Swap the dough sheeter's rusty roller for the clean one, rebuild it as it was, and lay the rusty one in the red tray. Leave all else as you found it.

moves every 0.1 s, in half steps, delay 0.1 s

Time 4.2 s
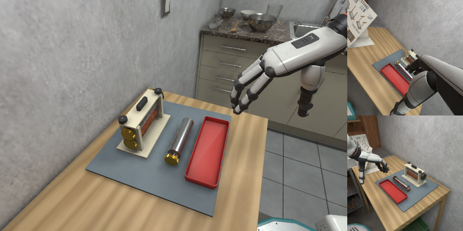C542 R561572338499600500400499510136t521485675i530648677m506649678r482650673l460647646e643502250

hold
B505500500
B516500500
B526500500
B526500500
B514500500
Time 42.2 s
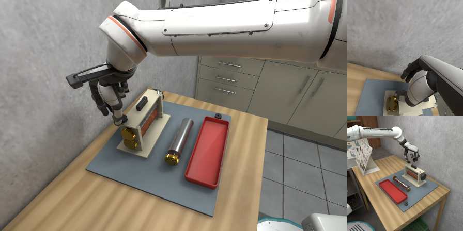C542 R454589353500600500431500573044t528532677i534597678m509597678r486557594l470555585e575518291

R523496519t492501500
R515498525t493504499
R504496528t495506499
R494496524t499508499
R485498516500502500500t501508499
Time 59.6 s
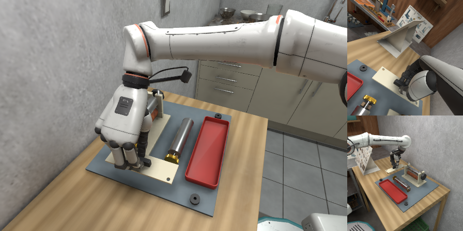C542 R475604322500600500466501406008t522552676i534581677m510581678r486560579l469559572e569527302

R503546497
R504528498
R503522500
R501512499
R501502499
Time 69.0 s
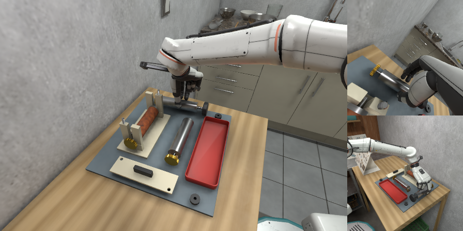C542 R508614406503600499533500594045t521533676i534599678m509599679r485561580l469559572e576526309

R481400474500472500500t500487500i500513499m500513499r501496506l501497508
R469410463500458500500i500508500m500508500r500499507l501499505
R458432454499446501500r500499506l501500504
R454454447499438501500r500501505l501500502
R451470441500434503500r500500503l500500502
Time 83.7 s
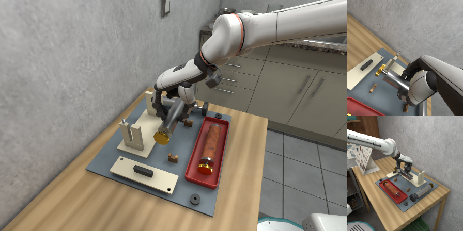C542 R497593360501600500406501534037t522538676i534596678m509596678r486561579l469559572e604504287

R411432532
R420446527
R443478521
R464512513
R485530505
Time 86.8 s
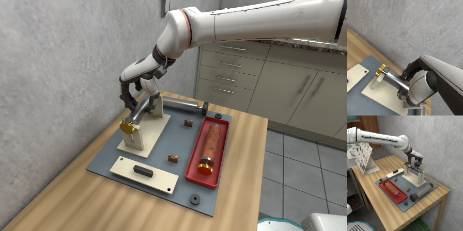C542 R472595369501600502406500534037t522538676i534596678m509596678r486561579l469559572e585515299

R501532499
R503550497
R503554497
R504550498
R503540500
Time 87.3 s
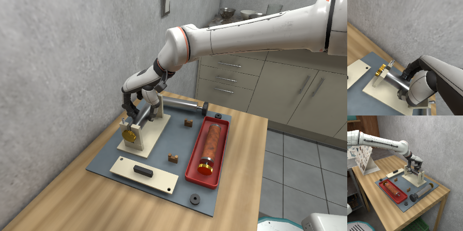C542 R472606369501600502406500534037t522538676i534596678m509596678r486561579l469559572e584516300

R503526500
R503516497
hold
R501496499
R501496499
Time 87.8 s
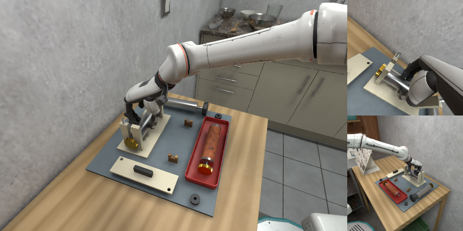C542 R472614369500600502406500534037t522538676i534596678m509597678r486561579l469559572e582517301

hold
R503500497t504532490i497482495m499484494
R503498497t501511498i499494499m500494499
Rt500499500i500501500m500501500
R501496499t500499500i500501500m500501500
R501492499t500499500i500502500m500502500
R501476499t500499500i500502500m500502500
R503454500t500494500i500505500m500505500r500499502l500499502
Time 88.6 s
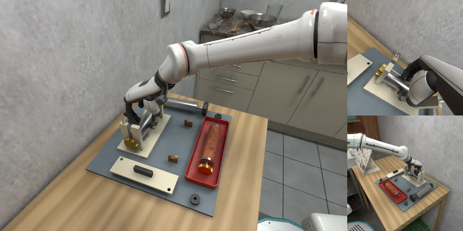C542 R472613369501600502406500534043t522535677i534599678m510599678r486561579l469559572e582517301

R504424501500504500500t500488500i500510500m500510500
R507404504500508500500t500485500i500513500m500514500r500497508l501497507
R518396516500520500500m499510500r500498506l501498505
R531406531499536499500m499504500l501497505
R543442545499552499500r500500503l501498504
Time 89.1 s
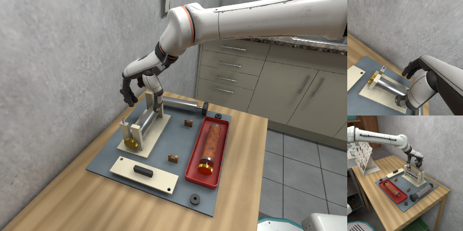C542 R475591371500600502411500545073t522520677i534613678m509614678r486558587l469556578e587513298

R549474553501564499500i499500500
R553500554503566497500r500500503l501500502
R555510556503566497500r500500503l501501502
R556514557503568497500r500500503
R555514556503568497500r500500503l500501502
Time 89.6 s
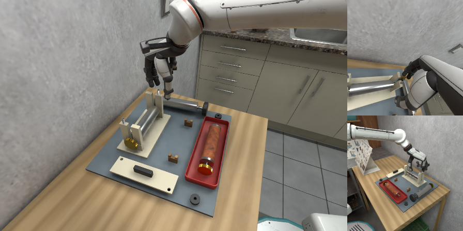C542 R489587386501600500453500588074t522519677i533613678m509614678r486558592l470555583e589511296

R555514556501568496500r500499502
R553518557501566496500
R552530556501564496500
R549546550501560496500
R540570537501546496500
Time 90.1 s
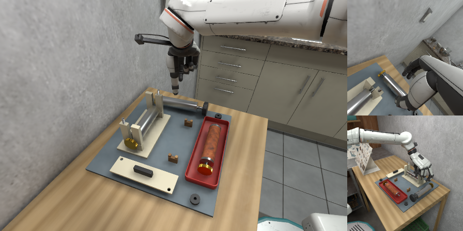C542 R504594403501600499520501598074t522519677i533613678m509614678r486557594l470555585e581520305

R526586522501528496500
R512574508500514497500
R504550501
R504522498
hold
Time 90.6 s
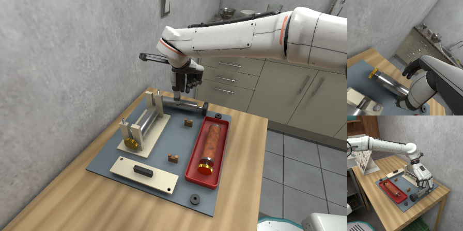C542 R508610407503600498534501594074t522519677i533613678m509614678r486557594l470555585e577525309

hold
hold
R500508497t500503500i500497500m500497500
R498522496t500505500i500495500m500494500
R498532496t500505500i500495500
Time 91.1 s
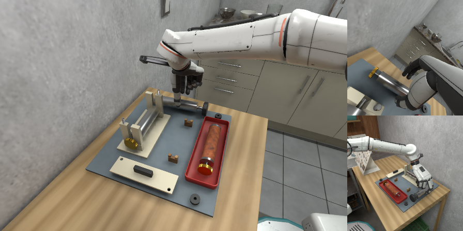C542 R508612406503600498534500594071t522520677i533612678m509612678r486557594l470555585e577525309

R500534497501498501500t499504500i500494500m500494500
R501532499t499504500i500494500m500494500
R503522497t500504500i500494500m500494500
R503510497t500504500i500494500m500494500
Rt500504500i500494500m500494500
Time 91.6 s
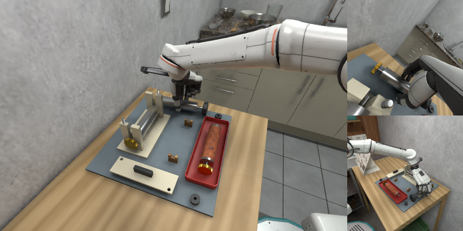C542 R507620406503600499533500594054t521527677i533602678m509602678r486557594l470555585e575527310

Rt500504500i500494500m500494500
Rt500505500i500494500m500494500
Rt500505500i500499499m500499499
Rt500505500
Rt500507499i500494499m500495499r500500499
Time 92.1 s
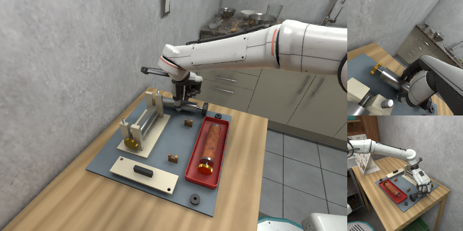C542 R507620406502600499533500594042t521533677i533596678m509596678r486557594l470555585e575527310

Rt502522495i499484497m500485496r500500496l500501497
Rt503537488i497477494m499478492l501500496
Rt504543485i497477493m499478491r500500496l501501496
Rt504545484i497476493m499477491r500500496l501501496
Ri497476492r500500496
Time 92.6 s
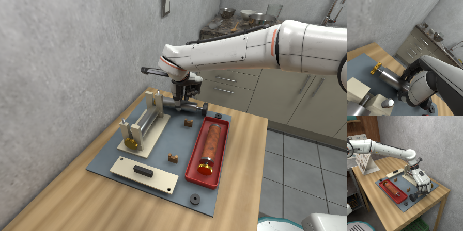C542 R507620406502600499533500594037t521535677i534593678m509593678r486557589l470556580e575527310

Rr499501496l500501497
Rr499501496l500501497
R501494499
R501480499t505544484r500501496l500501497
R501458499
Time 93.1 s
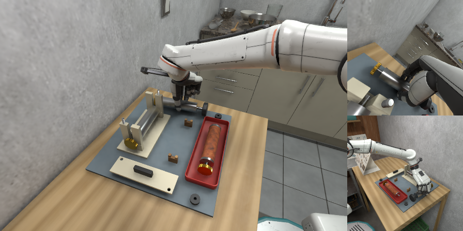C542 R507620406503600499533500594037t521535677i534593678m509593678r486557583l470558575e575527310

R501420501r500502498l500501497
R500390500
R498376496500496500500r499502499
R493376490500490500500
R484388479500476500500
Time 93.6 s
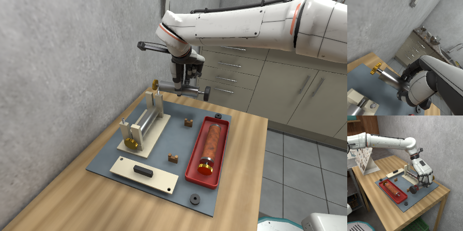C542 R507596406502600499531500595037t522535677i534593678m509593679r486560580l469559572e578523307

R472406466500460500500
R461436456500446500500
R456464451499438501500
R454484447497434503500
R452488445499434504500
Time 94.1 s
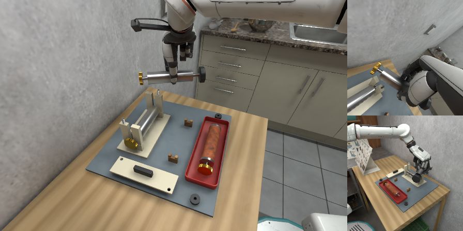C542 R497580396503600500485501599037t522535677i534593678m509593679r485560580l469559572e585515300

R454492447499434504500
R452494445499434504500
R454494447499434504500
R454492450497434506500
R456492451497438506500
